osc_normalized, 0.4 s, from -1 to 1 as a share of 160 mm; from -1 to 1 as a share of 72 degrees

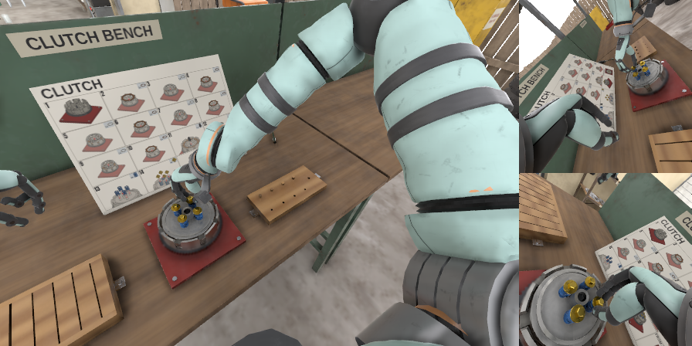R 476 -76 125, 0 -1 -100, 78 62 -1, 15, tips 12 26 104, 21 52 105, 6 55 106. L 478 175 222, 0 -1 -100, -61 79 -1, 5, tips 13 -27 105, 13 -52 106, 6 -37 62. Base. Head -29 41. Camera 118 -42 550, 60 -37 -71, -48 -87 5

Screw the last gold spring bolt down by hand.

[-0.006, 0.017, 0.005, 0.005, -0.007, 0.662, 0.66, 0.004, -0.006, 0.004, 0.001, -0.006, 0.001, -0.002, -0.020, -0.003, -0.002, 0.007, 0.000, 0.000, 0.000, 0.000, 0.88, 0.000, 0.000, 0.000, 0.000, 0.000, 0.000, 0.000, 0.000, 0.000, 0.000, 0.000, 0.000, 0.000, 0.000]
